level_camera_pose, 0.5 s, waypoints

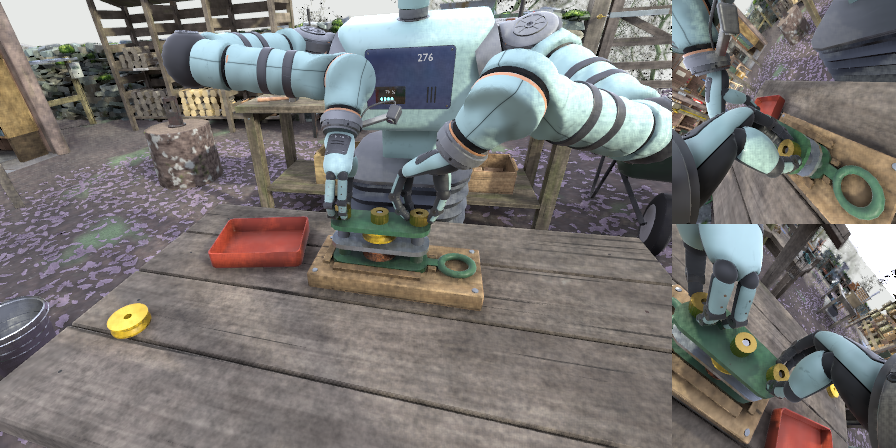R -4 254 484, 0 100 0, -29 0 -96, 23, tips 13 23 104, 18 57 105, 3 58 105. L 111 255 452, 0 100 0, 79 0 -61, 20, tips 13 -24 104, 18 -55 105, 3 -57 105. Base. Camera 377, -3 50 86, 100 7 0
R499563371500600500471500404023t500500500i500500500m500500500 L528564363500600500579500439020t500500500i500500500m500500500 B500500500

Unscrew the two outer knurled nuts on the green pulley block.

R499564371499600500571501430005t501525491i499483494m501491497 L527564363501600500591499541005t501484495i499511497m501507498
